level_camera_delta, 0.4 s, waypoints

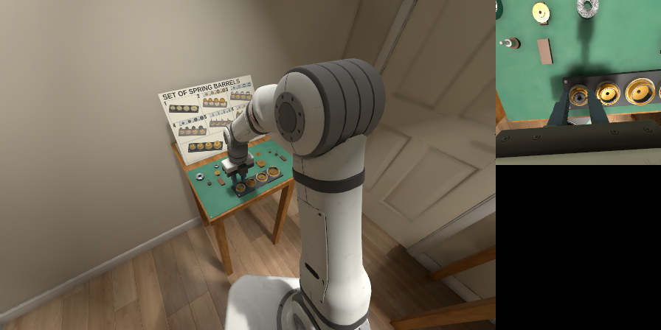R -36 547 472, 0 100 0, 85 0 53, 28. Base. Camera 595, 0 70 72, 100 0 0

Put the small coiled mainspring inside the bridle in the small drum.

R394494624500500500507 B500500500
